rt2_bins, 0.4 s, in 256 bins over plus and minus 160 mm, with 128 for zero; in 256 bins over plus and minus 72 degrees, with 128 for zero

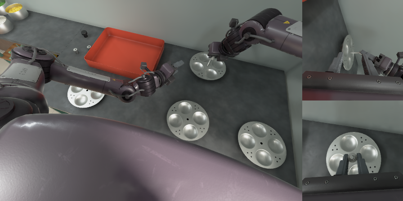R 672 -107 869, 49 13 -86, 26 -97 0, 20. L 548 39 867, 86 -44 -27, 15 -28 95, 46. Base. Camera 115 20 1367, 41 14 -90, 33 -94 0

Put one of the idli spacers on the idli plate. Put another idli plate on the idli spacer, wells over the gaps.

0 128 129 98 128 128 128 255 123 216 143 152 133 127 149 128 128 128
